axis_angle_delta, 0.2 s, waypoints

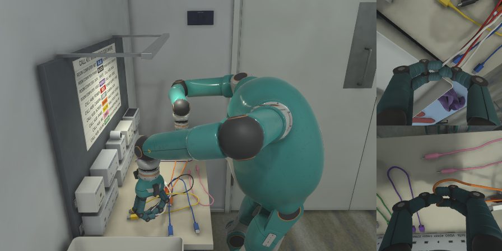R 326 -67 70, 0 0 -100, 0 100 0, 0, tips 0 -3 125, 12 1 127, -12 3 128. L 408 350 94, 1 0 -100, -79 -61 -1, 0, tips 0 8 129, 12 -3 130, -12 -2 130. Base. Camera 284 1058 682, 1 -93 -38, -100 -1 -1

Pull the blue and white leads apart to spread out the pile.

right position: -0.3 -2.1 -0.2; rotation: -0.74 0.60 -0.31 0.2; thumb: 0.0 1.3 -1.0; index: 0.0 -1.2 -0.8; middle: 0.0 -1.2 -0.7
left position: 0.0 0.0 -0.1; rotation: -0.23 -0.04 -0.97 0.3; thumb: 0.0 -1.9 -1.6; index: 0.0 1.6 -1.2; middle: 0.0 1.5 -1.1
base: 0.0 0.0 0.0
